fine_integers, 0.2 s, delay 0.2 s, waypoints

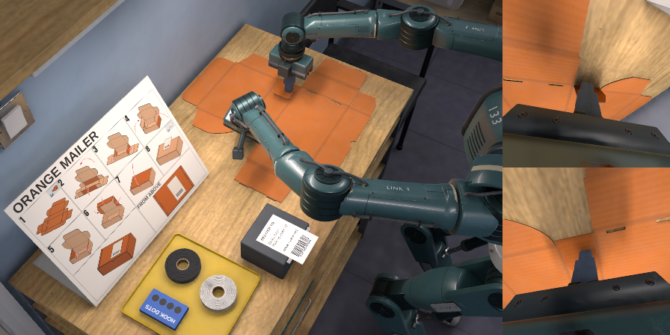R 630 -88 21, -1 0 -100, -100 -1 1, 0. L 626 143 47, 20 -32 -93, 98 7 19, 0. Base. Camera 159 909 1143, 30 -51 -81, -86 -51 0
62989,-8849,2080,22246,-22062,-23,0,62551,14332,4684,19198,19908,-1248,0,0,0,0

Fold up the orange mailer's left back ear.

62922,-8785,864,22232,-22037,-105,32,62751,11333,4813,19447,20054,-500,0,-29,-8,7
